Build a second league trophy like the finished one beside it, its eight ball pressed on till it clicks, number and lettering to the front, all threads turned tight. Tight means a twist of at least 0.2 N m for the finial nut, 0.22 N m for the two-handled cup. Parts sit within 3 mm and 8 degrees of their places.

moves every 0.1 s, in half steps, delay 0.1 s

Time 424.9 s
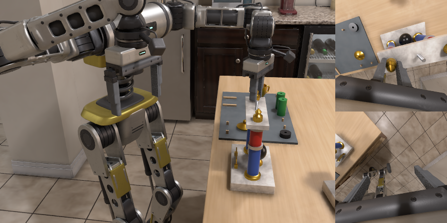C526 R481576418500600500436500423110e413546421 L563609494500600501423500436024e576562564

L500500500499608501500e502492504
L501500501499608501500
L501500501500608500500
L501500501500608500500
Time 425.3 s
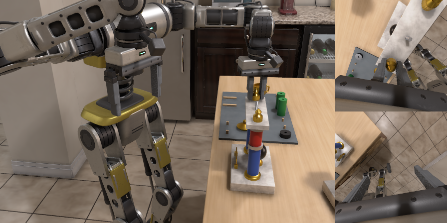C526 R481576418500600500436500423110e413546421 L563609494500600500400500509024e576561564

L501500501500608500500
L501500501500606500500
L501500501500606500500
L501500501500608500500
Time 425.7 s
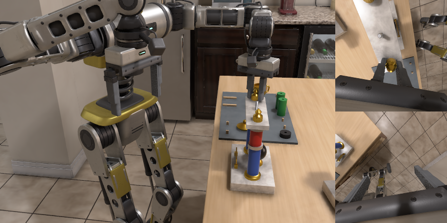C526 R481576418500600500436500423110e413546421 L563609494501600500437500577024e576561564

L503500500500608500500
L503500500500606500500
L503500500500606500500
L503500500500608500500
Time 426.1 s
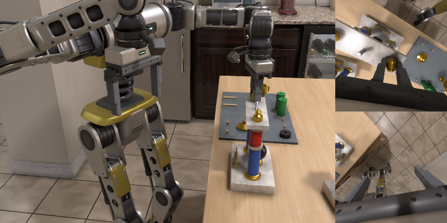C526 R481576418500600500436500423110e413546421 L563609494500600500511500599024e576562565

L503500500500608500500
L501500499501608501500
L501500499500606500500e500494500
L501500499500606500500
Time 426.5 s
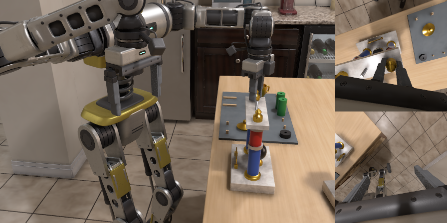C526 R481576418500600500436500423110e413546421 L563609494500600500578500562024e576562565

L501500499500600500500
L501500499500564500500
L501500499500524500500
hold
